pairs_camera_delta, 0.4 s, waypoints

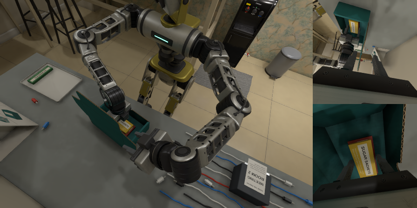R -170 87 766, -8 56 83, 59 -64 49, 67. L -74 119 503, -66 -6 75, -60 65 -48, 46. Base. Camera 1579, 8 -55 -83

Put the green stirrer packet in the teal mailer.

R: position x=-21 y=-67 z=-59 rotation rx=+0.4 ry=+0.0 rz=+0.1 | L: position x=+0 y=-1 z=+1 rotation rx=+0.3 ry=+0.3 rz=-0.2 | base forward=+0 left=+0 turn_left=+0.0
